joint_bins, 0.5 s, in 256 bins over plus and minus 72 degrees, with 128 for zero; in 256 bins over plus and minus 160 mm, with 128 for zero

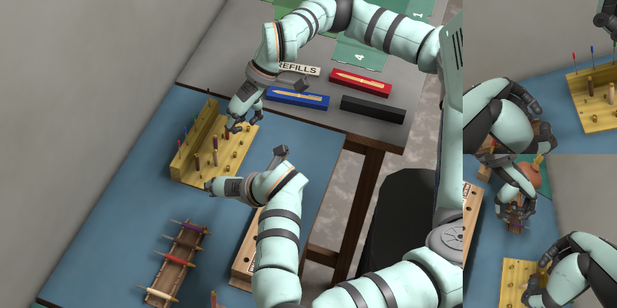R joints 84 46 -46 107 107 -102 61, 496 -41 1031, -7 -7 -99, 70 71 -10, 9, tips 15 24 91, 15 55 92, 5 36 62. L joints 88 63 -75 127 67 -81 137, 507 81 966, 14 -41 -90, -98 -20 -6, 7, tips 15 -25 90, 15 -53 92, 5 -36 62. Torso joints 204. Base. Camera 319 777 1999, 15 -60 -78, -97 -24 0

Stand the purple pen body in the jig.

122 127 136 116 126 134 103 33 128 129 128 128 129 128 128 128 128 155 104 107 93 191 79 175 21 128 128 128 128 128 128 128 128 128 128 128 128 128
